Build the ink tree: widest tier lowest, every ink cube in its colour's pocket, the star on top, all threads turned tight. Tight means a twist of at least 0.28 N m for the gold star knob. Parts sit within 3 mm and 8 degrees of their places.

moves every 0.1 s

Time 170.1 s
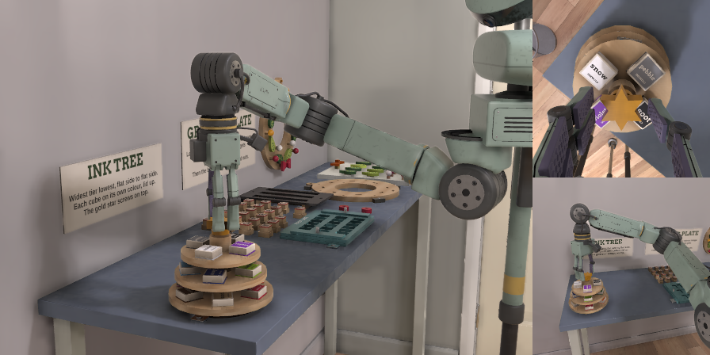C511 R479574528500600499465501594059e523541603

hold
hold
hold
hold
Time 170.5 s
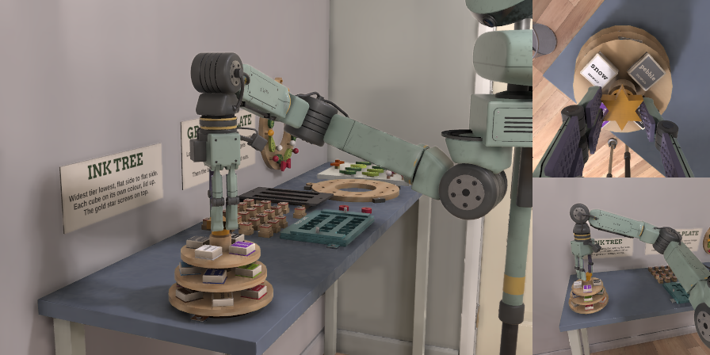C511 R479574528500600499465501594041e523541603

hold
hold
hold
hold
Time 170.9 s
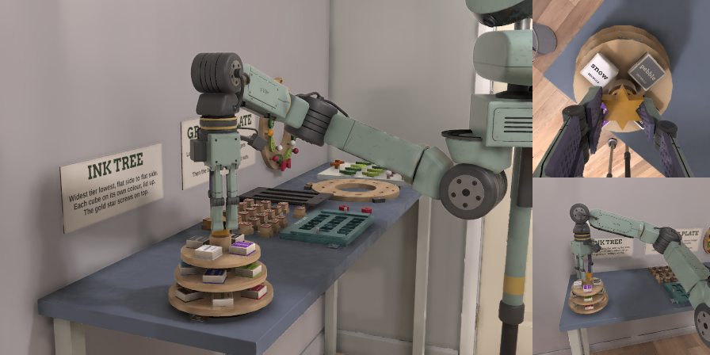C511 R479574528500600499465501593040e523541603

hold
R500500500500508500500
R500500500500520500500
R499500500500534500500
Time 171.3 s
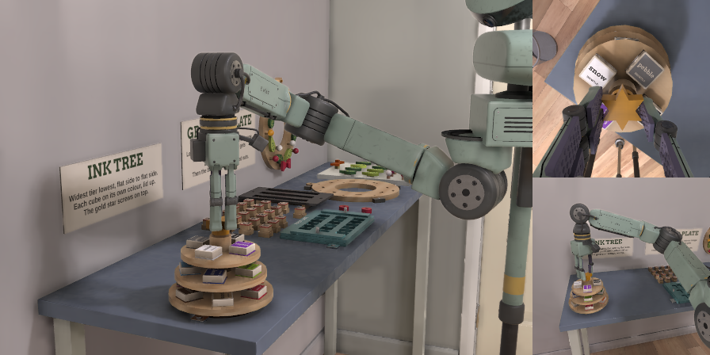C511 R479574528500600499477501597040e524540603

R499500501500546500500
R499500501500553500500
R499500501500555500500e509481500
R499500501500555500500
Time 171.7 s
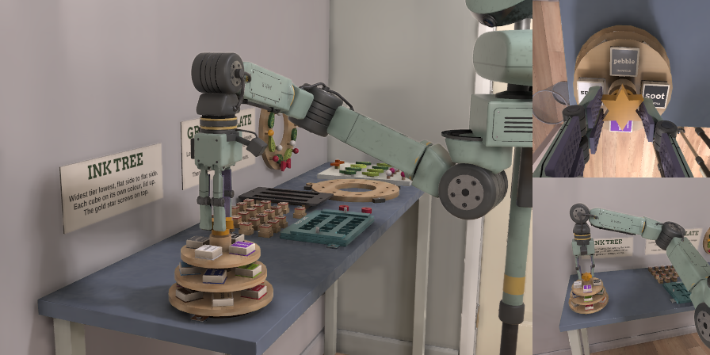C511 R479574528499600499547501588040e527534603

R499500501500555500500e505489499
R500500501500555500500e501498500
R500500501500555500500
R500500501500555500500e500498499
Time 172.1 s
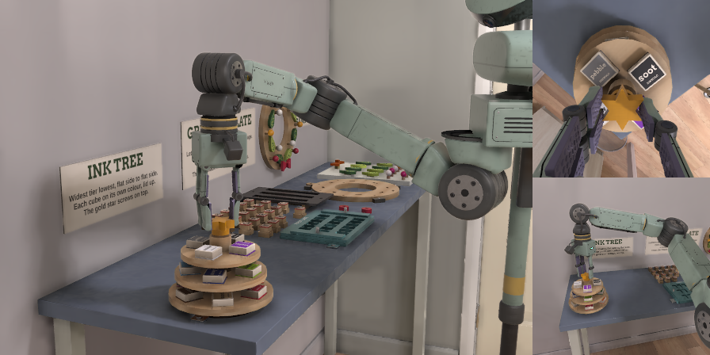C511 R479574528499600500596501529040e528531603

R500500501500556500500e500499499
R500500501500557500500e499500499
R500500501500555500500e499500499
R500500501500555500500
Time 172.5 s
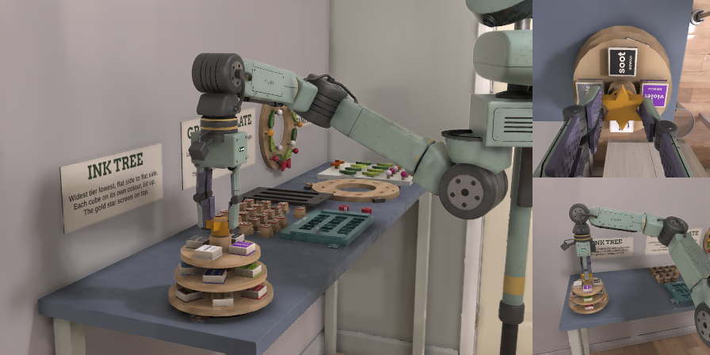C511 R479574529499600501587501450040e528530603

R500500501500555500500e499501499
R500500501500555500500
R500500501500556499500e498503499
R500500501500556500500e499501500
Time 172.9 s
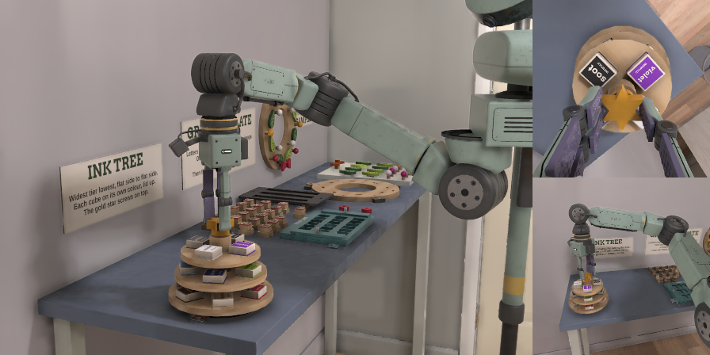C511 R480574529500600501525501403040e528530602

R500500500500555500500e498505501
R500500500500556500500e499501499
R500500500500556500500e501500501
R500500500500556500500e500501501
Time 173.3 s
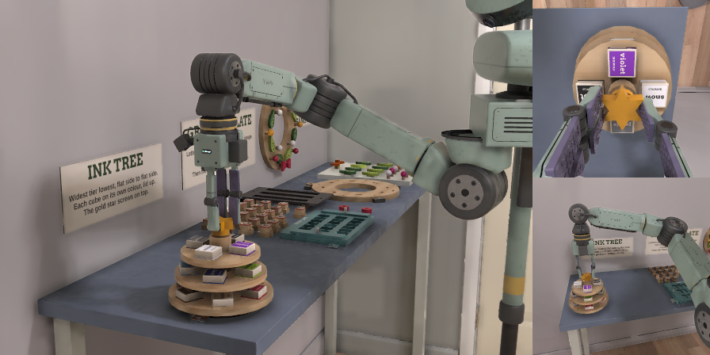C511 R480574528501600501449501414039e528530602

R500500500500556500500
R500500500500555500500e500501501
R500500500500555500500
R500500500500549500500e503495501
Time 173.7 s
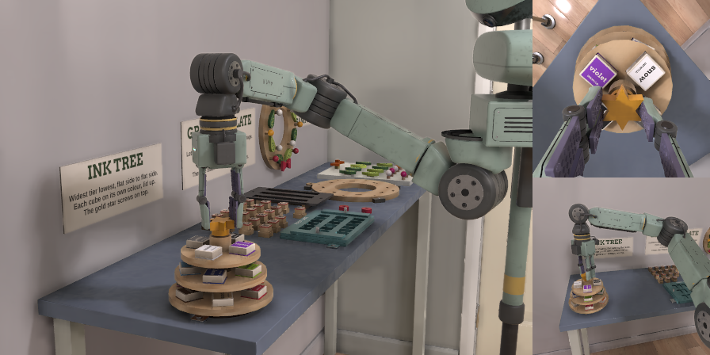C511 R480574528501600500403501477039e528530602

R500500500500538500500
R500500500500525500500
R500500500500512500500
hold
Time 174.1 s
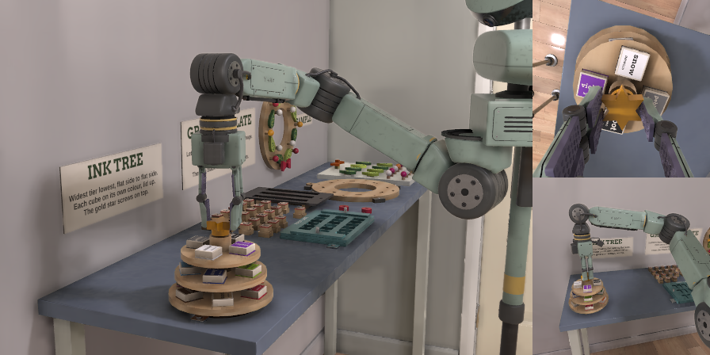C511 R480574528501600500401501517039e529527602

hold
R500500501500499500519
hold
R500500501500500500500
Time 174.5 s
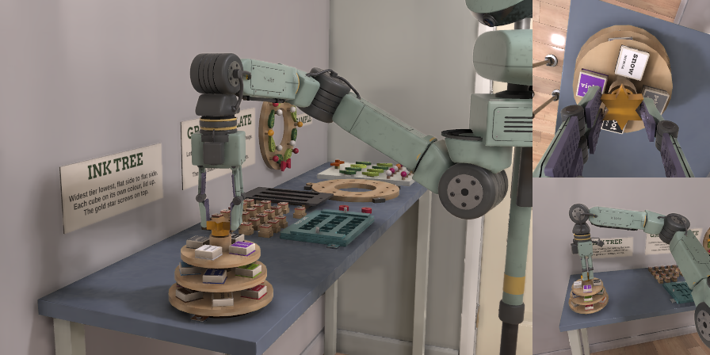C511 R480574528501600500401501516044e529527602

hold
R500500499
hold
R500500500500498500500
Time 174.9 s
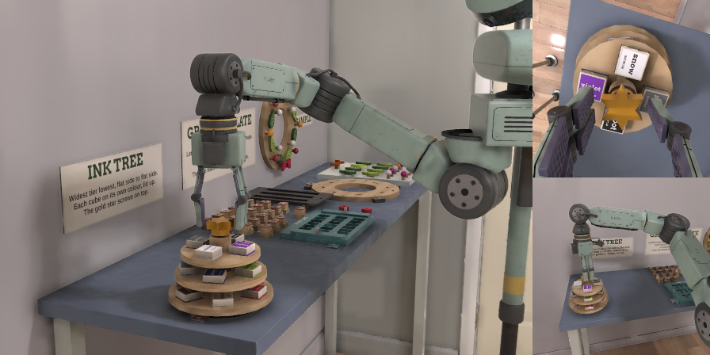C511 R480574528501600500401501517059e529527602

R500500500500487500500
R500500500500473500500
R500500500500458500500
R500500501500450500500
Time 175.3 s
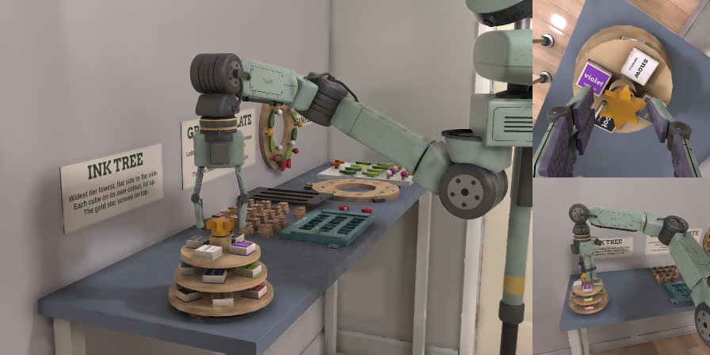C511 R480574528501600500402501482059e528530602

R500500501500445500500
R500500501500445500500
R500500501500445500500e492517499
R500500500500445500500
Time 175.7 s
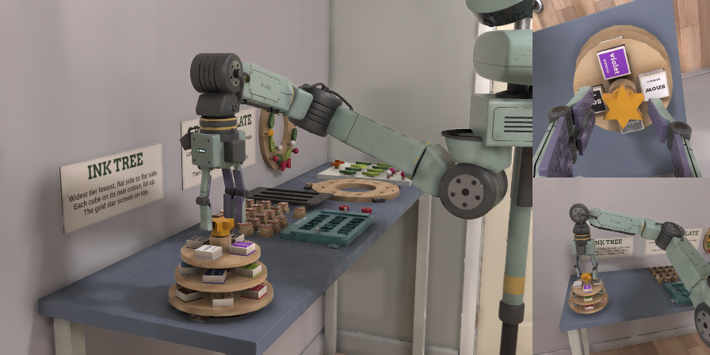C511 R480574529501600501444501417059e525536603

R500501500500445500500
R500500500500445500500e499501499
R499500501500445500500
R499499501500444500500
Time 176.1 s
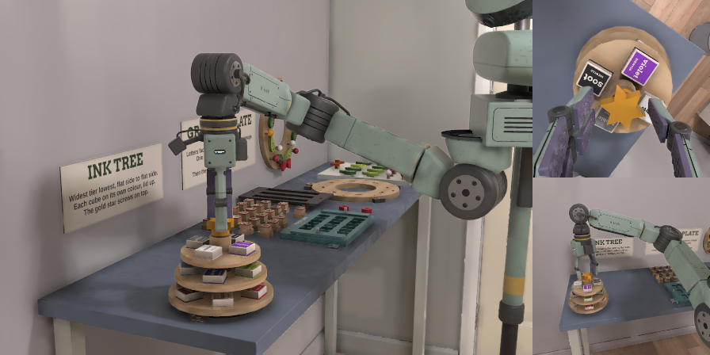C511 R480574529500600501520501402059e524539602

R499501500500444500500e501498501
R499501499500445500500
R500499500500445500500
R500500500500445500500e501498500
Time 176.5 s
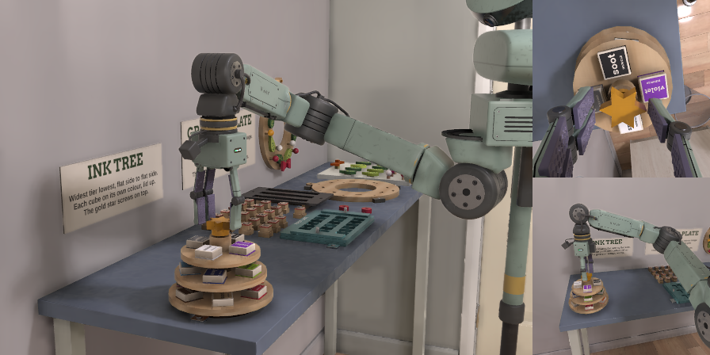C511 R479574529500600501584501446059e523541602

R499500500500445500500
R500499499500445500500e499503500
R500500499500444500500e501499501
R499501499500445500500e502497501
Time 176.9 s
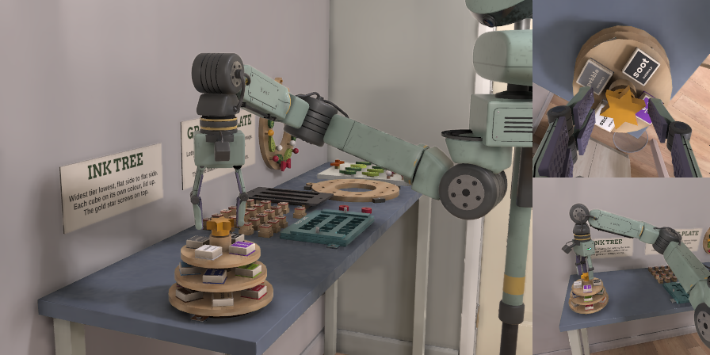C511 R479574528499600500597501524059e524540603

R500500500500446500500e500500500
R500500499500445500500e501498501
R500500499500443500500
R501500499500444500500e499504501
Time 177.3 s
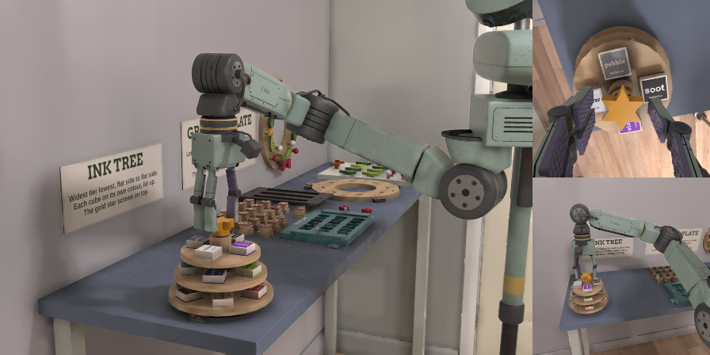C511 R479574528499600500552501586059e524540603

R500501499500444500500e501498500
R500500500500446500500
R501499500500455500500
R501500500500467500500
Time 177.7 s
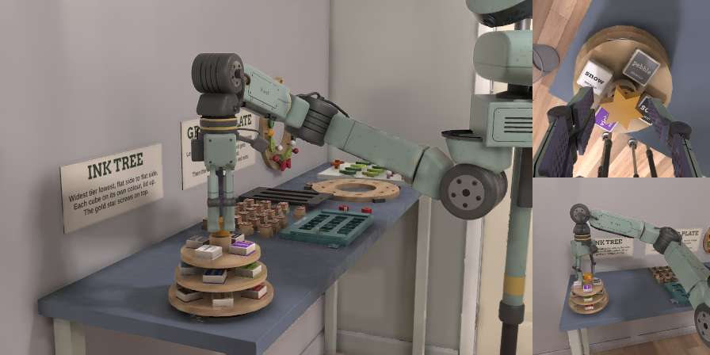C511 R479574528500600499480501598059e523541603

R500500500500483500500
hold
R500500500500499500500
hold
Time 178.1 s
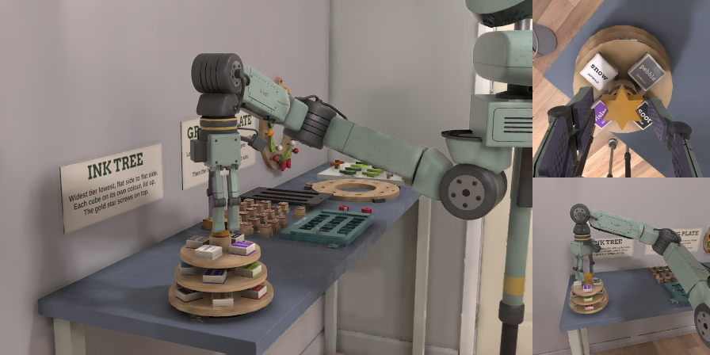C511 R479574528500600499465501594059e523542603

R500500500500500500460
hold
hold
hold
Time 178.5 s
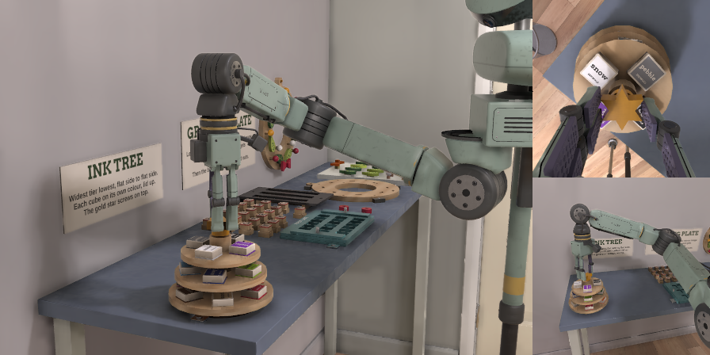C511 R479574528500600499465501594041e523542603

hold
hold
hold
hold
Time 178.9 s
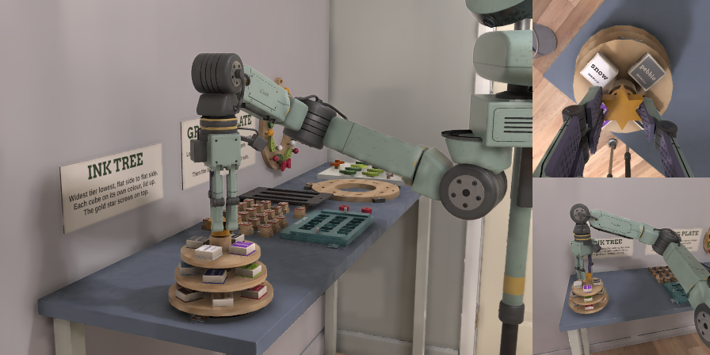C511 R479574528500600499465501594040e523542603

R500500500500503500500
R500500500500514500500
R499500500500527500500
R499500501500540500500
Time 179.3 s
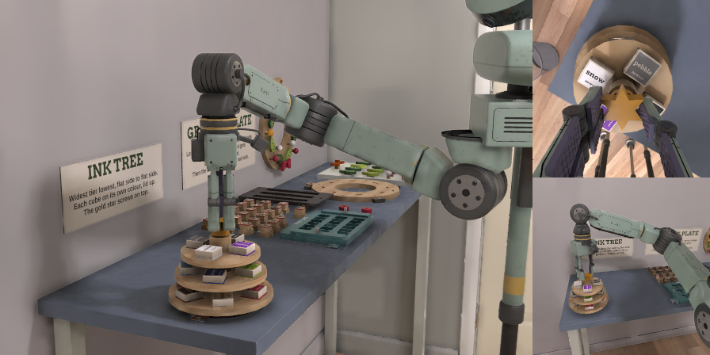C511 R479574528500600499491501600040e523541603

R499500501500549500500
R499500501500554500500
R499500501500557500500
R499500501500557500500
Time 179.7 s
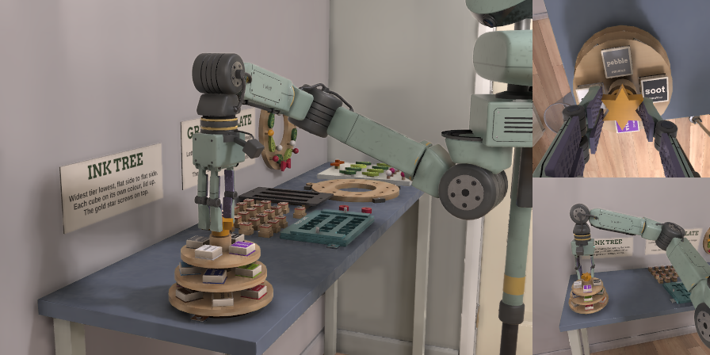C511 R479574528499600500563501578040e526536603

R499500501500555500500e509481499
R499500501500555500500e507484498
R500500501500556500500e502496500
R500500501500556500500
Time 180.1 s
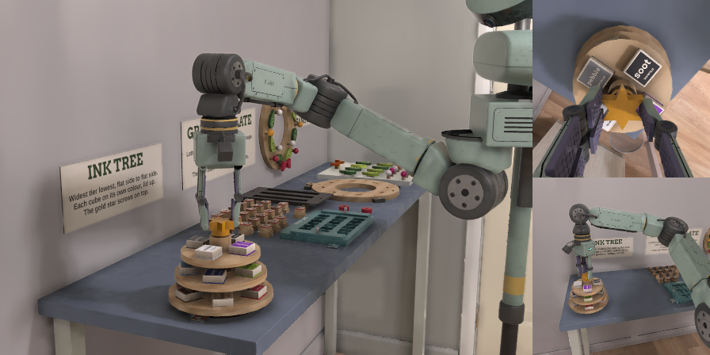C511 R479574528499600501600501509040e528531603

R500500501500555500500e499502500
R500500501500556500500
R500500501500555500500e499502500
R500500501500555500500e499501500
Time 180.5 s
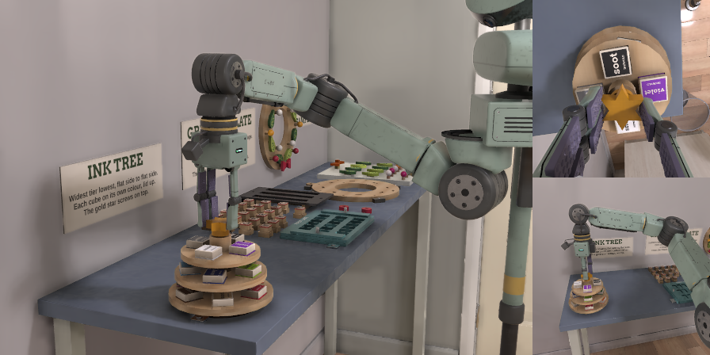C511 R479574529499600501577501436040e528530602

R500500501500556500500e500500500
R500500501500556500500e500501500
R500500501500556500500
R500500501500555500500e500501501
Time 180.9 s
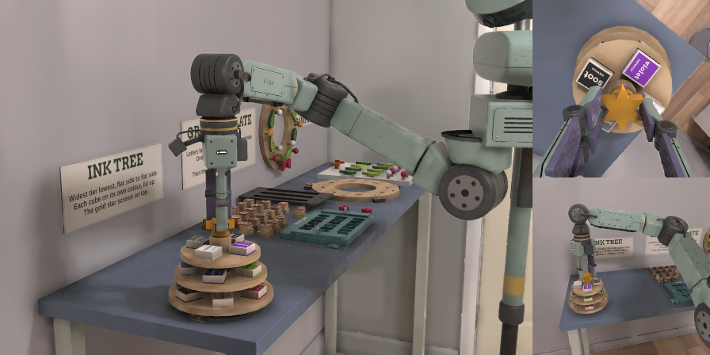C511 R480574529500600501506501400040e528530602

R500500501500555500500
R500500500500554500500e500502502
R500500500500556500500e500502502
R500500500500556500500e498505502
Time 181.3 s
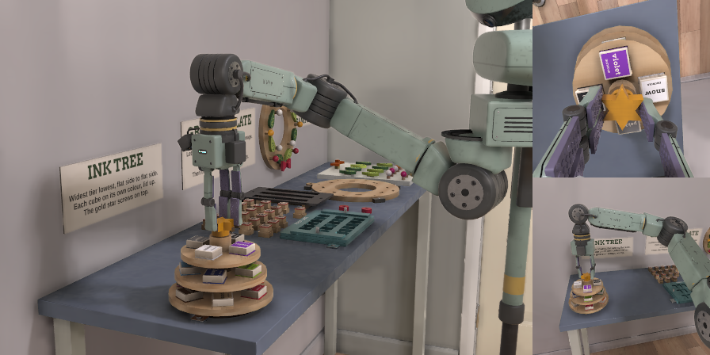C511 R480574528501600501434501425039e528530602

R500500500500556500500e500502502
R500500500500556500500
R500500500500554500500e506490500
R500500500500545500500e502499501
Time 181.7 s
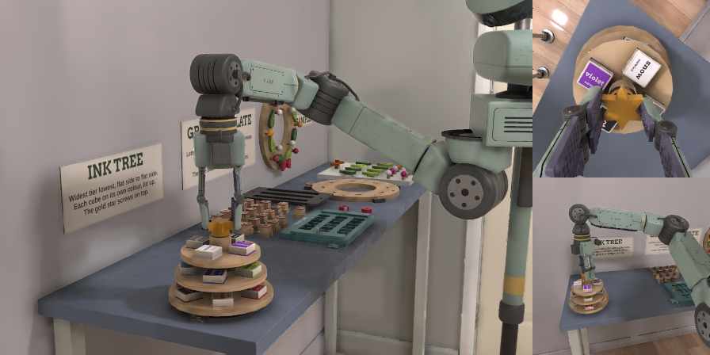C511 R480574528501600500400501493039e529529602

R500500500500533500500e499504502
R500500500500518500500
hold
hold
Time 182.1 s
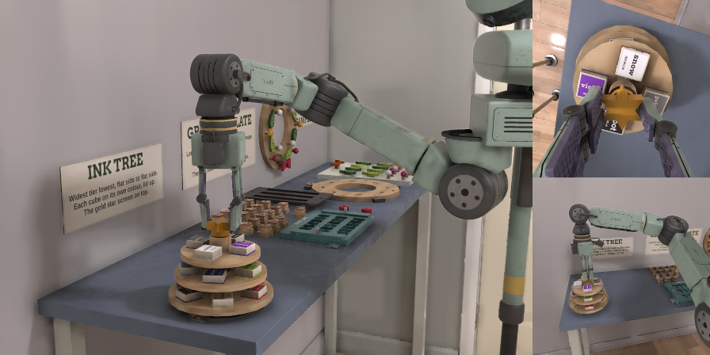C511 R480575528501600499401501516039e528530603

hold
R500500501500500500519
hold
hold
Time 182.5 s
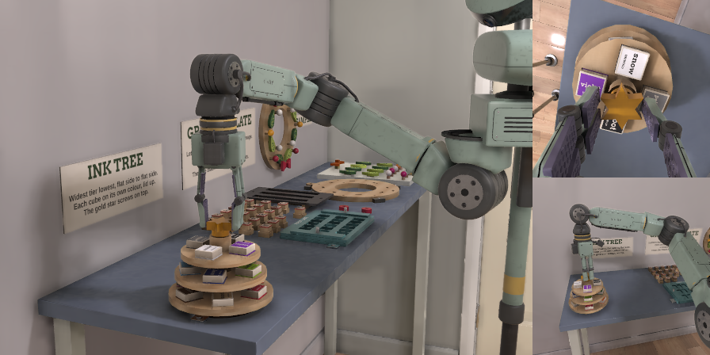C511 R480575528501600499401501516050e529529603

hold
hold
hold
R500500500500493500500
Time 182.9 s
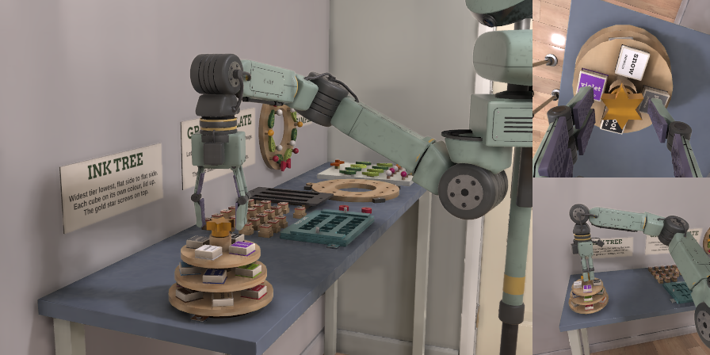C511 R480575528501600499401501515059e529529603

R500500500500480500500
R500500500500465500500
R500500500500454500500
R500500501500447500500
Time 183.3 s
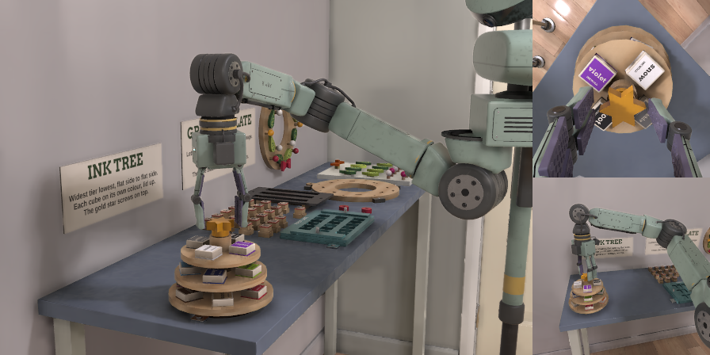C511 R480574528501600500408501462059e527533603

R500500501500445500500e492517500
R500501500500445500500
R500501500500444500500
R500500501500444500500e497507499
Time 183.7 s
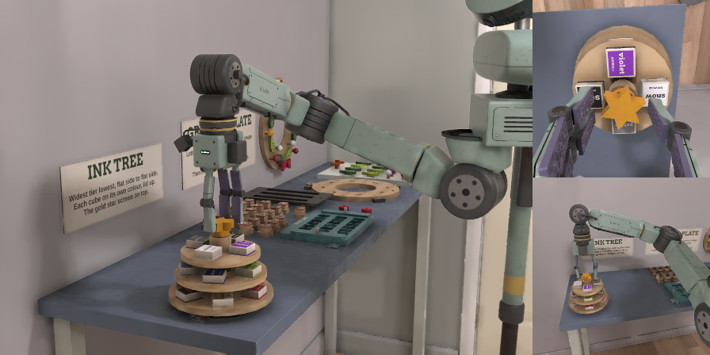C511 R480575529501600501463501407059e524539602

R500500501500445500500e501500501
R499500501500445500500
R499500500500445500500e501497500
R499500500500445500500
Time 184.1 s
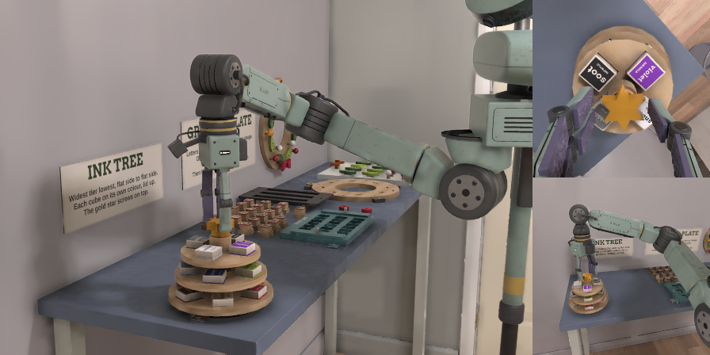C511 R479575529501600501532501405059e524540602

R500499500500445500500e499503500
R500500500500445500500e501499501
R499500500500444500500e502497501
R499500500500445500500
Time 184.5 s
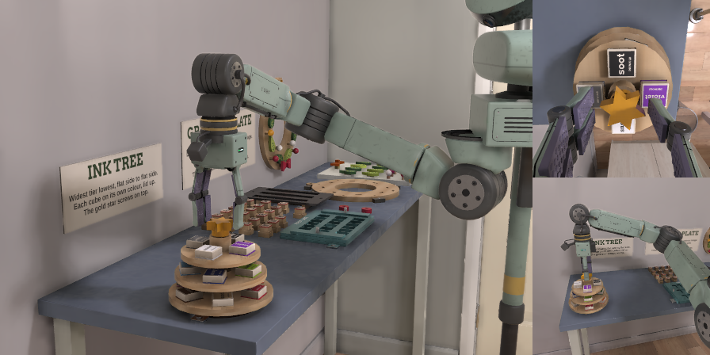C511 R479574529499600501594501465059e524539603

R499500499500445500500e500500500
R500500499500445500500e501498501
R501499499500445500500
R500501499499444500500e500501501
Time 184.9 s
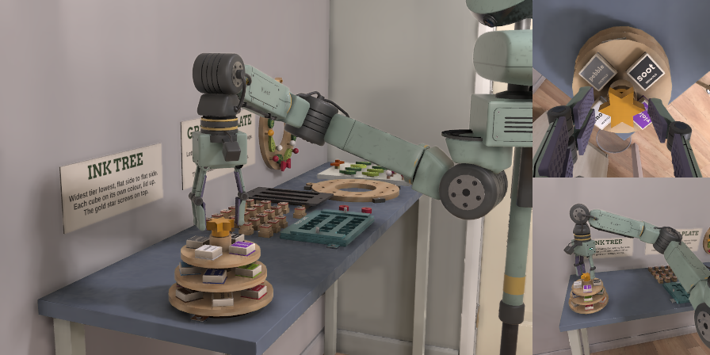C511 R479574528499600500590501544059e524540603

R499501499500444500500e501498501
R500499500500446500500
R501499499500444500500e501498500
R500501500500445500500
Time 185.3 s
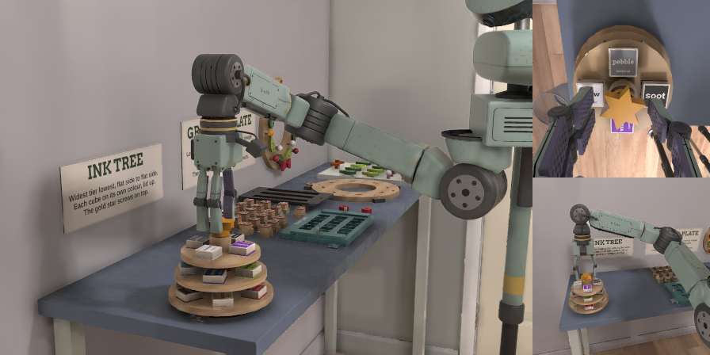C511 R479575528499600499532501595059e524540603

R500500500500445500500e499503500
R500500499500451500500e501497500
R501500500500462500500
R501499500500475500500
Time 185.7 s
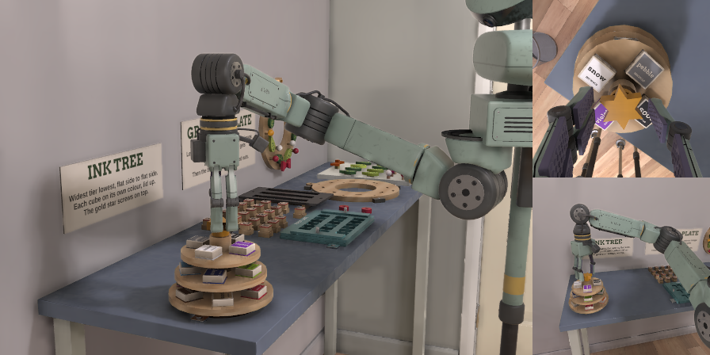C511 R480574528500600499469501595059e524540603

R500500500500489500500
hold
R500500500
hold
R500500500500500500460
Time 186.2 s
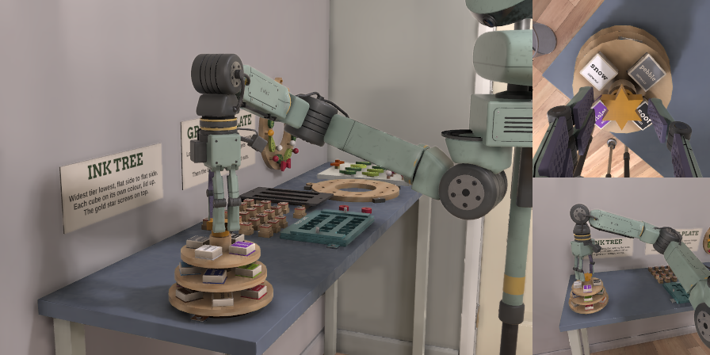C511 R479574528500600499464501593059e524541603

R500500500
hold
hold
hold
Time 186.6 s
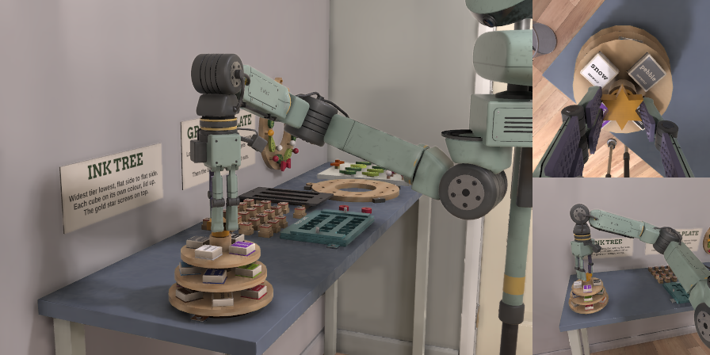C511 R479574528500600499464501593041e523541603

hold
hold
hold
hold
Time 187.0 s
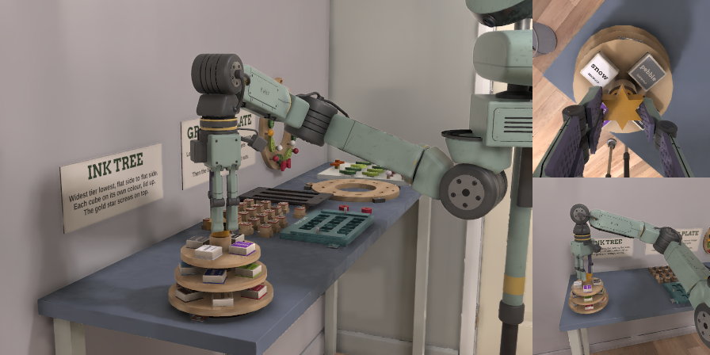C511 R479574528500600499464501593040e523541603

hold
R500500500500507500500e502495500
R500500500500519500500
R499500501500533500500
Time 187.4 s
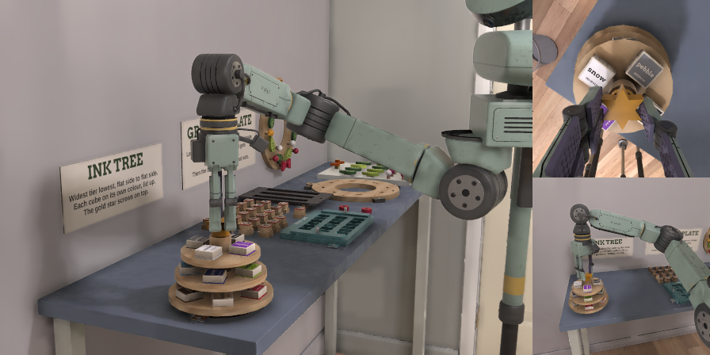C511 R479574528500600499481501598040e524539603

R499500501500544500500
R499500501500552500500
R499500501500553500500
R499500501500554500500
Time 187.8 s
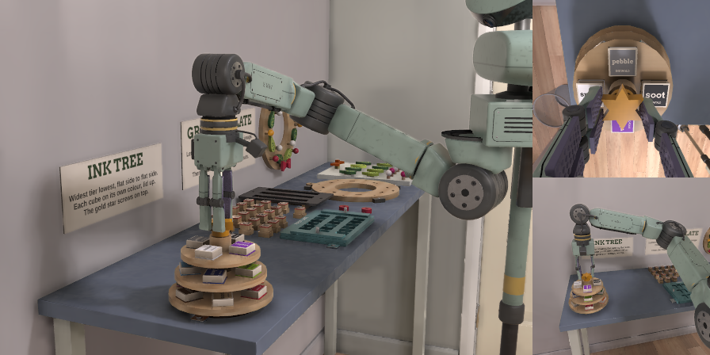C511 R479574528499600499550501586040e527534603

R499500501500554500500
R499500501500554500500e502496500
R500500501500554500500
R500500501500553500500e499501499
